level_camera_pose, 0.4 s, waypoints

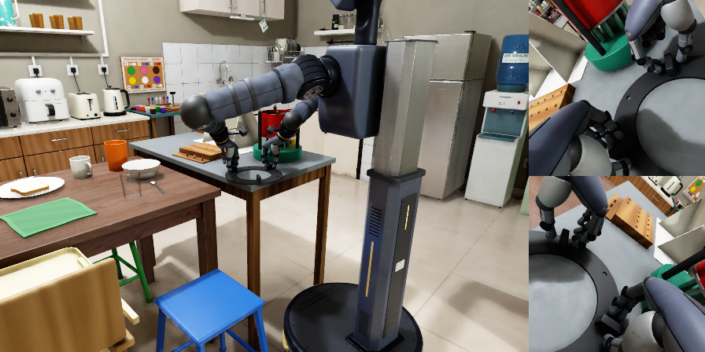R 28 422 1408, 0 100 0, -69 0 73, 25, tips 15 27 124, 24 67 126, 6 67 125, -10 41 66, -21 39 60. L -132 423 1370, 1 100 0, -29 0 -96, 25, tips 15 -27 124, 21 -67 125, 4 -67 125, -12 -67 122, -27 -69 109. Base. Camera 1248, 0 32 95, 100 0 0
R507605602500600500431500573025t500500500i500500500m500500500r500500500l500500500 L467606592501600500471500404025t500500500i500500500m500500500r500500500l500500500 B500500500

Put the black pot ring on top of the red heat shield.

R507607602500600500431500573025r500500501 L467607593501600500471500404025
